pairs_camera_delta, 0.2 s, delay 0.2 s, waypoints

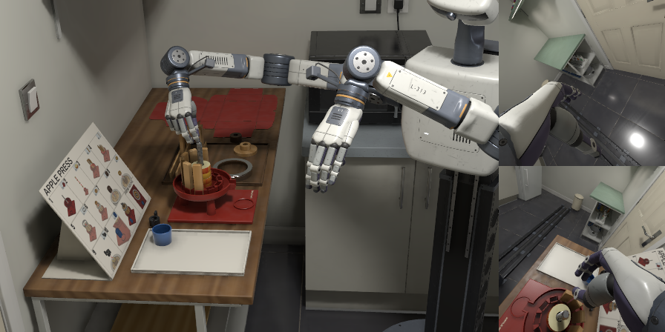R -153 -84 1903, 29 87 39, -13 44 -89, 19, tips 15 30 124, 24 64 126, 6 64 125, -10 40 66, -21 39 59. L 157 12 1366, 4 89 46, 59 -40 71, 96, tips 15 12 123, 21 -106 124, 4 -106 125, -13 -107 122, -28 -104 102. Base. Camera 1059, -4 -89 -46

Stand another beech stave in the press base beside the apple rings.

R: position x=+0 y=-1 z=+2 rotation rx=-0.2 ry=+0.0 rz=+0.0 grip=+1 thumb thumb_x=+0 thumb_y=+0 thumb_z=+0 index index_x=-1 index_y=+0 index_z=+0 middle middle_x=+0 middle_y=+0 middle_z=+0 ring ring_x=+0 ring_y=+1 ring_z=-1 little little_x=+0 little_y=+0 little_z=+0 | L: position x=+1 y=-3 z=+2 rotation rx=-0.2 ry=+0.0 rz=+0.0 | base forward=-78 left=-45 turn_left=-0.2
